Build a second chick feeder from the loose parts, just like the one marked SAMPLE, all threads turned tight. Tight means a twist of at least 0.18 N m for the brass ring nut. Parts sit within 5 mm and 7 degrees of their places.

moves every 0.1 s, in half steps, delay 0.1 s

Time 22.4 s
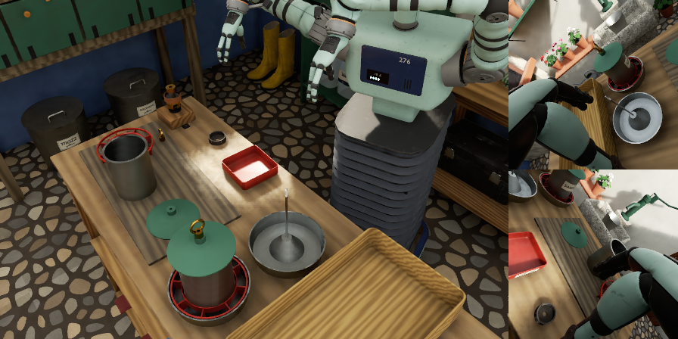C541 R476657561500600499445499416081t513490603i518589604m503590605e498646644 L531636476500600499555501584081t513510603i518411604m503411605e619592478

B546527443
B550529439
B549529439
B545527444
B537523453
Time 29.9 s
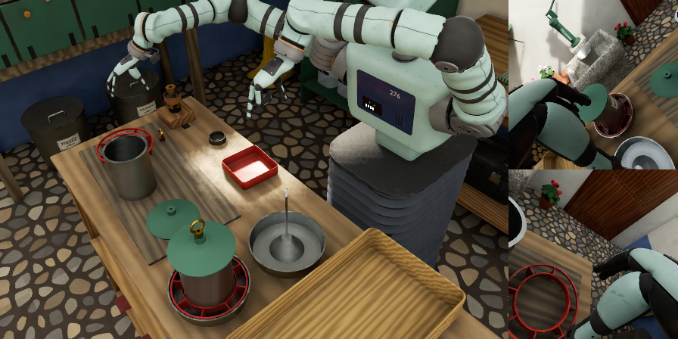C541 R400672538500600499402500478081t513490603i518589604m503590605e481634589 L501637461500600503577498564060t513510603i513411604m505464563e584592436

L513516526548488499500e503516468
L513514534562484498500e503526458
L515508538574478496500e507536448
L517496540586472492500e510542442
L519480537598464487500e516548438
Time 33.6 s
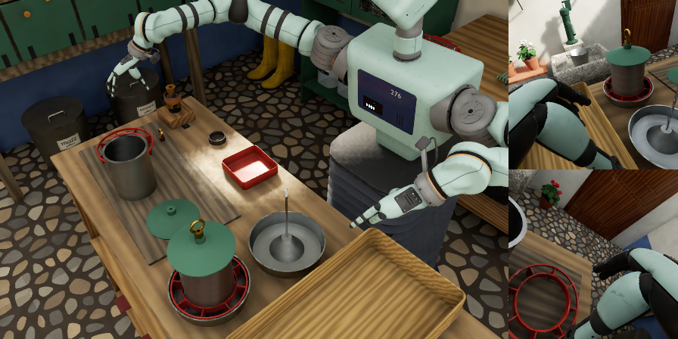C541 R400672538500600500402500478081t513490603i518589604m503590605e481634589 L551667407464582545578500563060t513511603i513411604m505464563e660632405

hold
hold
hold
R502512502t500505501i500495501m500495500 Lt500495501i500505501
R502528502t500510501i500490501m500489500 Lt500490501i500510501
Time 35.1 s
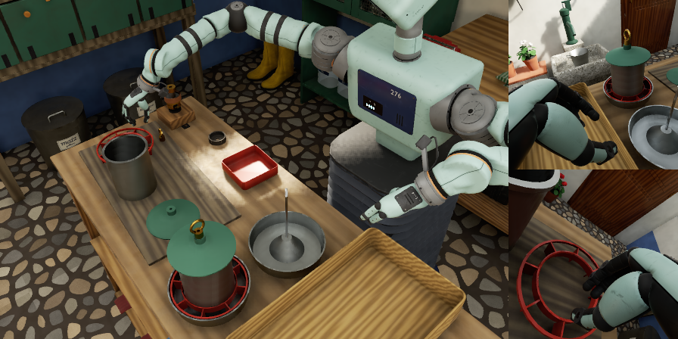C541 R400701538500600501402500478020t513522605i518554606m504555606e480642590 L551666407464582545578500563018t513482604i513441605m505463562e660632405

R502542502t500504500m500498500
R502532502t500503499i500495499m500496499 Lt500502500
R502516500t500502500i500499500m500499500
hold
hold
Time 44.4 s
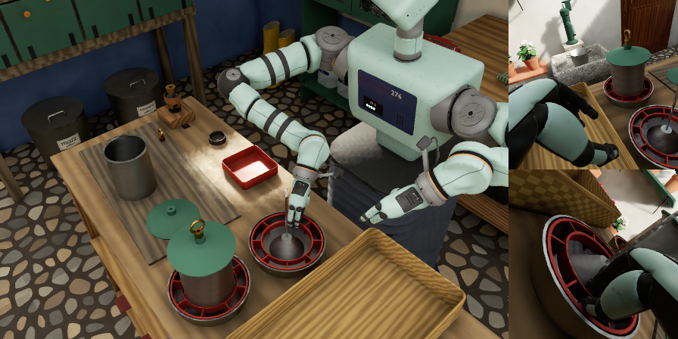C541 R517722450490598481457478412000t512534604i517545605m504546605e478662526 L552666407464582545578500563023t512486605i513436605m505464562e660632405

R498498498508500496500t500499500i500501500m500502500
R498498496514500492500t500498500i500502500m500502500
R496498496516500492500t500497500i500503500m500503500
R496496498516498492500t500496500i500504500m500504500
R500496500t500496500
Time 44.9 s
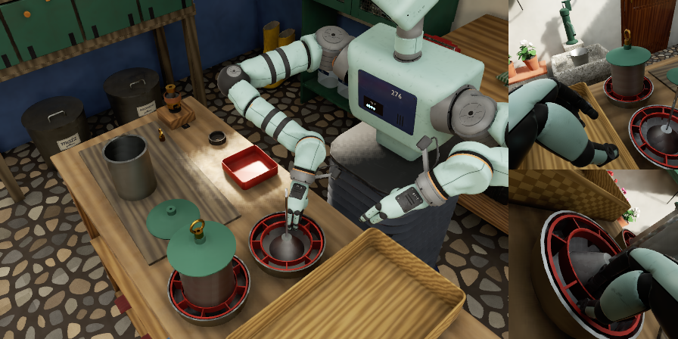C541 R517723449495599491457490410005t512530604i517548605m504549605e478659525 L551666407464582545578500563023t512486605i513436605m505464562e660632405

R502496502502500498500t500496500
Rt500499500i500501500
hold
hold
R500482502
R498466504t500497500i500503500m500503500
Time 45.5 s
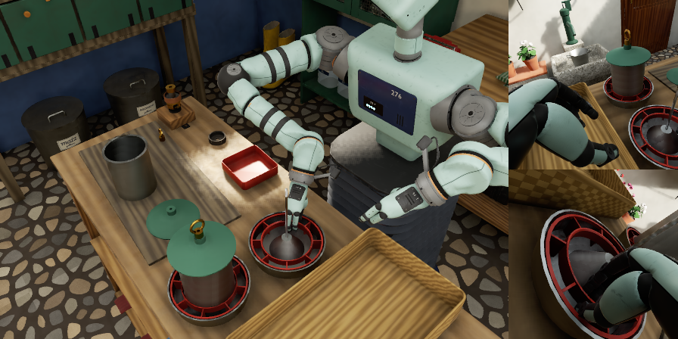C541 R517723449497600493457493410011t512527604i517551605m504552605e478657524 L552666407464582545578500563023t512486605i513436605m505464562e660632405

R490448506500502502500t500492500i500509500m500508500
R478434513498506502500i501509500e495446518
R449440529496516504500
R417450542496524508500
R397454553494530510500
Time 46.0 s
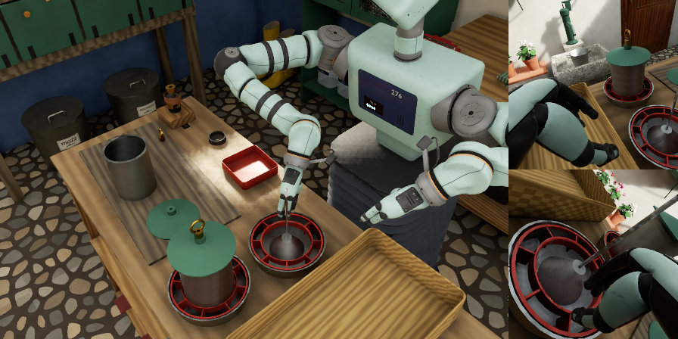C541 R511710452495600492451490413026t512520604i517559605m504559605e476647530 L552666407464582545578500563023t512486605i513436605m505464562e660632405

R388454557492532510500
R384456557492532510500
R386456557494534512500
R386456559494534512500e502474570
R386454557492534512500
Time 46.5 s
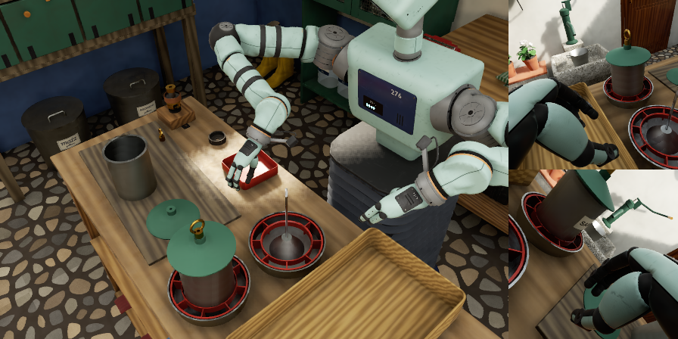C541 R480698466483598489430480432028t512520604i518560605m504560605e473640553 L551666407464582545578500563023t512486605i513436605m505464562e660632405

R386454557492534512500
R384454557494534512500
R384456557494534512500
R386456557492534512500
R388456557492534512500e507494526
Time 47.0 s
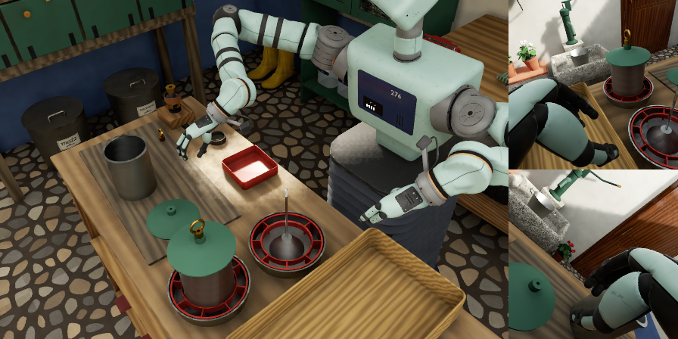C541 R447686482470595490415468459028t512520604i518560605m504560605e475636570 L551666407464582545578500563023t512486605i513436605m505464562e660632405

R391458553492532512500e504494512
R405470547494528510500e502496504
R423486538496522508500
R455508523496514506500
R482522509498506504500
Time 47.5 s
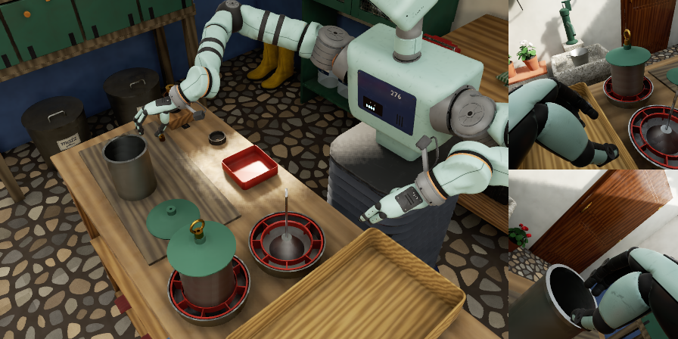C541 R421677494460592494410460484028t512520604i518560605m504560605e476634574 L551666407464582545578500563023t512486605i513436605m505464562e660632405

R498516502
hold
R502498502
hold
R502500502
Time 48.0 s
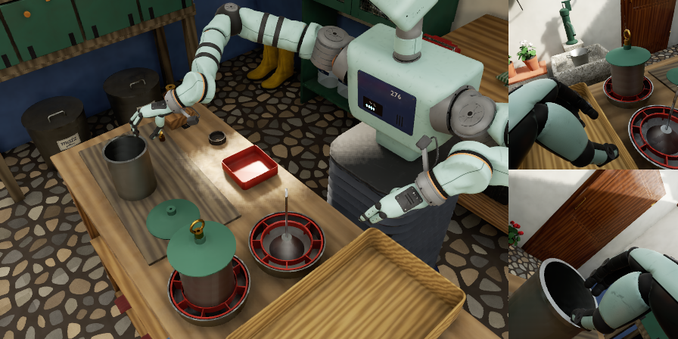C541 R417681497458591495410458488028t512520604i518560605m504560605e475636574 L551666407464582545578500563023t512486605i513436605m505464562e660632405

R502510500
R500524500
R498540500
R498552502t500503500i500498500m500497500
R498548502t500505500i500496500m500495500
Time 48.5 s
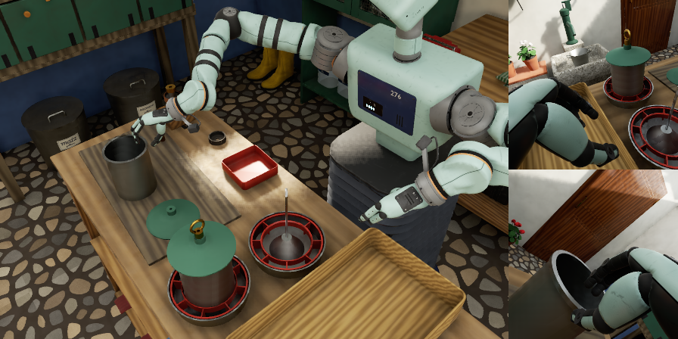C541 R417687496458591495410458488028t512520604i518560605m504560605e475639572 L551666407464582545578500563023t512486605i513436605m505464562e660632405

R498538502m500495500
R498530502t500505500i500496500m500495500
R500524502t500504500i500496500m500495500
R502512500i500496500m500495500
Rt500504500i500496500m500495500
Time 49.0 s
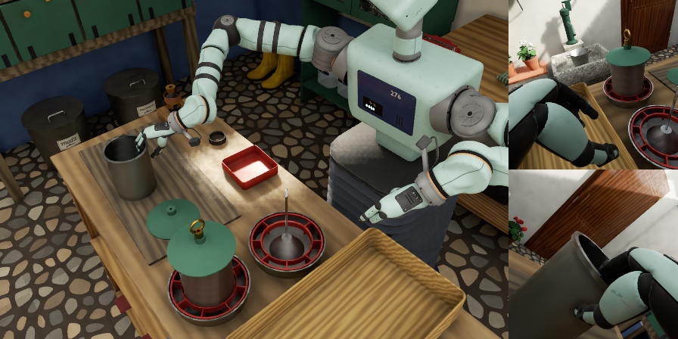C541 R416698496458591495410458488015t512526604i518554605m504552605e473644571 L551666407464582545578500563023t512486605i513436605m505464562e660632405

Rt500504500i500496500m500495500
Rt500504500i500496500m500495500
Rt500504500i500496500m500495500
Rt500504500i500496500m500495500
Rt500501500i500496500
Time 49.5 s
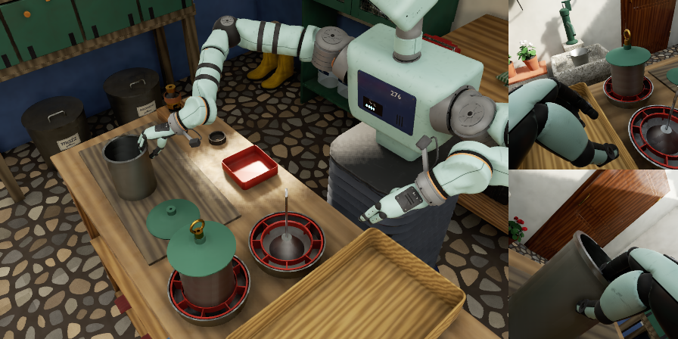C541 R416698496458591495410458488004t513531605i518549605m504545606e473644571 L551666407464582545578500563023t512486605i513436605m505464562e660632405

Rt500499500i500495500m500499499
Rt500502499i500499500m500498499
Rt501511497i500496498m500496498
Rt502519493i499492496m500494497
Rt503522491i499489495m500492496
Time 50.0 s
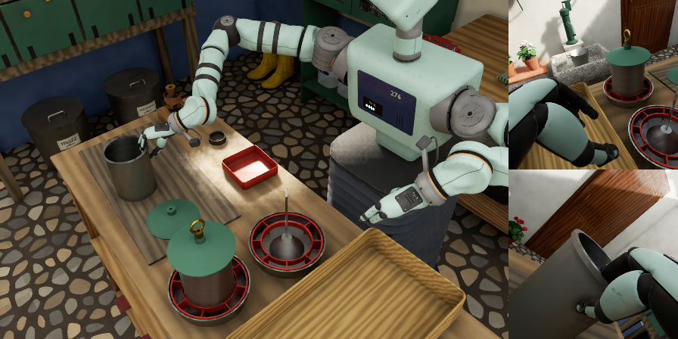C541 R416698496458591495410458488000t513532605i518545605m504544606e473644571 L551666407464582545578500563023t512486605i513436605m505464562e660632405

Ri499491496m500491495
hold
Ri499491496
hold
hold
R502482502
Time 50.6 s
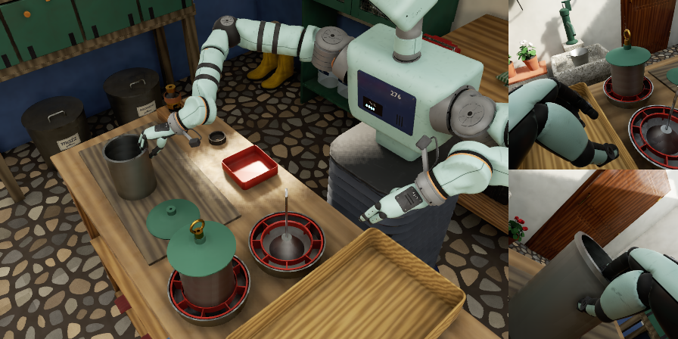C541 R416698496458591495410458488000t512533604i517544604m502544605e473644571 L551666407464582545578500563023t512486605i513436605m505464562e660632405

R502462502
R502444500e504476502
R506432500e506470504
R518430495500498502500e504470504
R534434487500494500500t502520492
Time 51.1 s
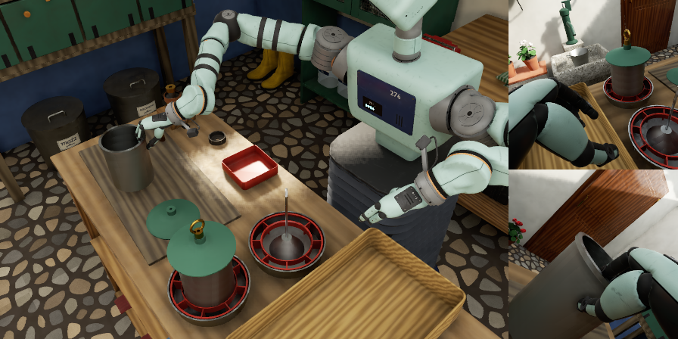C541 R416688496458591494410458488000t512533604i517544604m502543605e474639572 L551666407464582545578500563023t512486605i513436605m505464562e660632405

R557442474500490500500
R577450464500486500500
R589452459500482500500
R593452459500482500500
R593452459500482500500e503474480
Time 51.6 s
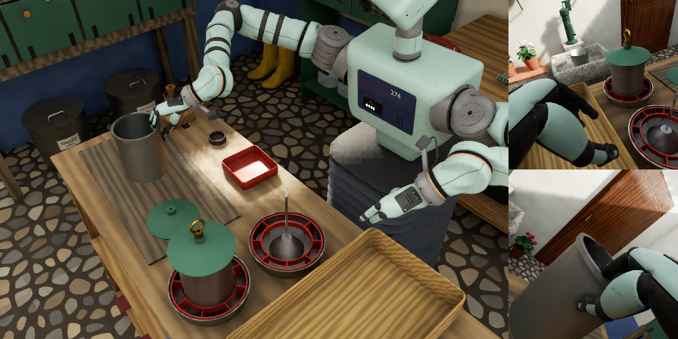C541 R433674488460591490412458478000t512533604i517545604m502543605e476633572 L551666407464582545578500563023t512486605i513436605m505464562e660632405

R593454457500482498500e505468470
R593454457500482498500t501519491
R593454457500482498500
R593454457500482500500
R591452459500482500500
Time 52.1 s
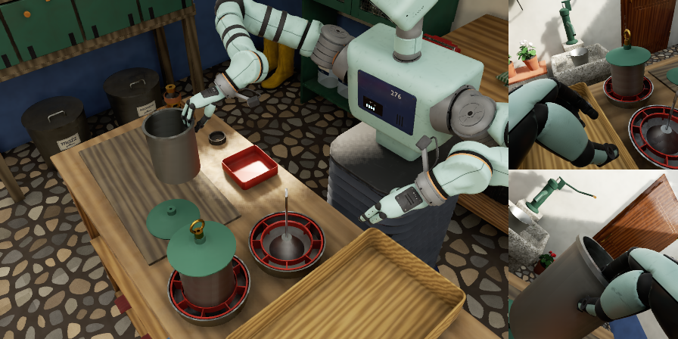C541 R458662476463591483416460463000t512533604i517545604m502543605e477625565 L551666407464582545578500563023t512486605i513436605m505464562e660632405

R591452459500482498500
R591452459500482498500
R591454459500482500500
R591454459500482500500
R591454459500482498500
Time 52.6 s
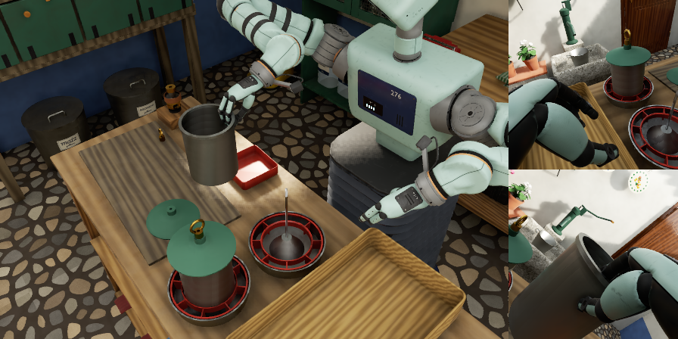C541 R483650464467592478423460449000t512533604i517545604m502543605e481616553 L551666407464582545578500563023t512486605i513436605m505464562e660632405

R591454461498482498500
R593462461498480500500
R593472459500480500500
R581492464500484500500
R565512472498488500500t500519492m502492496
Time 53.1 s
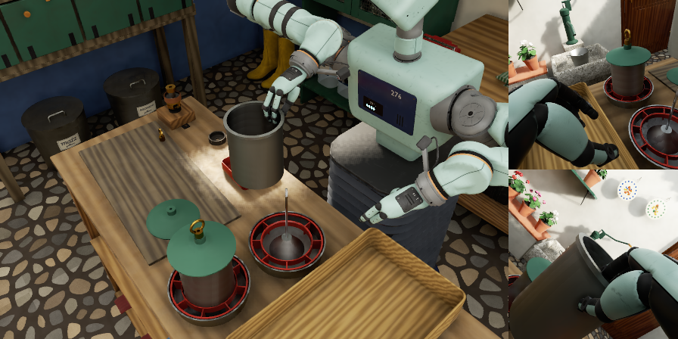C541 R508640451472592473433462436000t512533604i517545604m502543605e490606537 L552666407464582545578500563023t512486605i513436605m505464562e660632405

R542528485498492498500
R520540495
R506540502498498500500
R502532504
R502516504 L502496504
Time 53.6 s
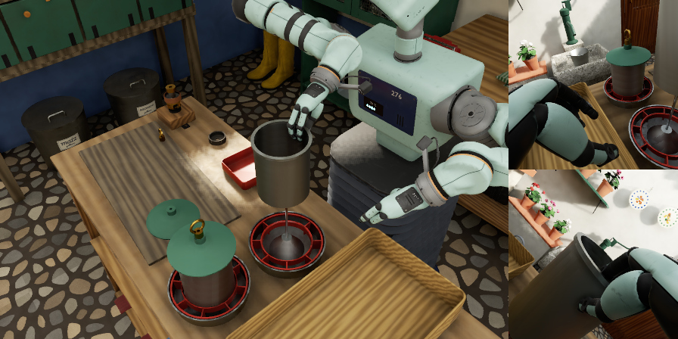C541 R519649446475592471437462432000t511533604i517545604m502543606e492607529 L551666407464582545578500563023t512486605i513436605m505464562e660632405

R500502504
hold
hold
hold
hold
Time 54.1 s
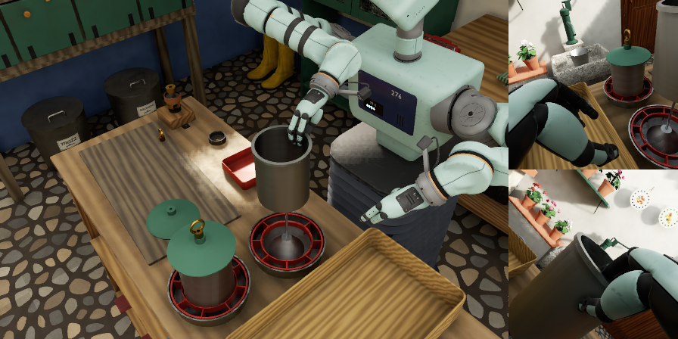C541 R519651447475592471437462432000t511533604i517545604m502543606e492609528 L552666407464582545578500563023t512486605i513436605m505464562e660632405

R500494504m502491495
hold
hold
hold
R500486506
R502474504
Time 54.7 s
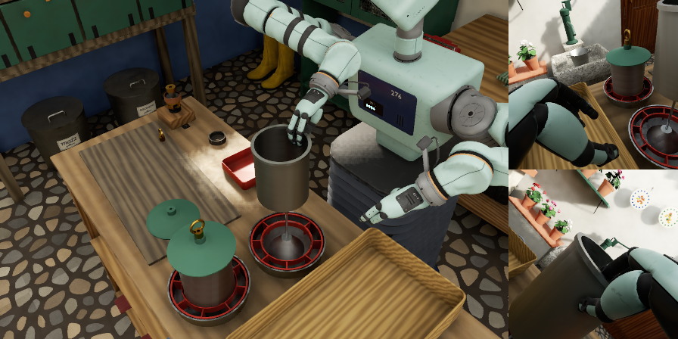C541 R518651447475592471437462432000t511533604i517545604m501543605e492609528 L552666407464582545578500563023t512486605i513436605m505464562e660632405

R506464500498500500500
R510466496496500500500
R510492496
R506520498
R502528502498500500500
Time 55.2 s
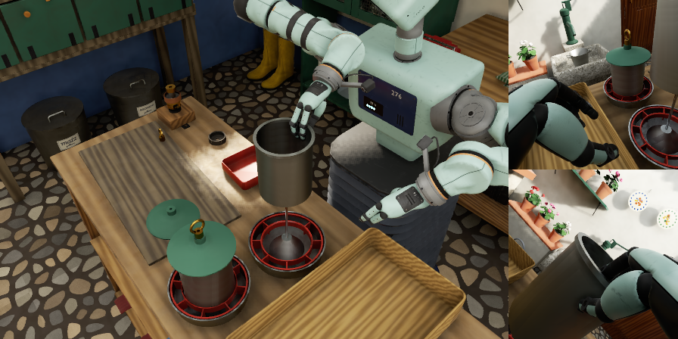C541 R520646445475592470437461433000t511533604i517545604m501543605e494606528 L552666407464582545578500563023t512486605i513436605m505464562e660632405

R500522504
R500510506
hold
R502496504m503490495
hold
